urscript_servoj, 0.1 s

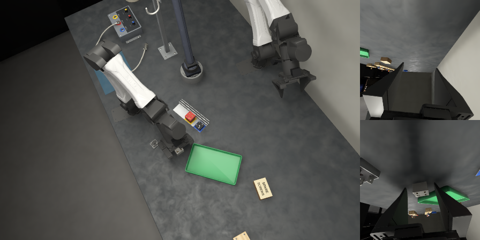R joints 27 -11 142 19 97 11, 311 -183 14, 49 12 -86, -25 97 0, 65. L joints 0 -42 143 34 88 -9, 297 303 110, 70 -3 -71, 14 99 9, 75. Camera 708 -185 1117, -42 5 -91, 34 94 -11
servoj([0.4757, -0.1886, 2.4810, 0.3346, 1.6848, 0.1898]) # right
rq_move(34) # right
servoj([-0.0062, -0.7284, 2.4900, 0.6009, 1.5350, -0.1649]) # left
rq_move(0) # left

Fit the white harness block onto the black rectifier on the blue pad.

servoj([0.0166, -0.7009, 2.4764, 0.6030, 1.5355, -0.1649]) # left
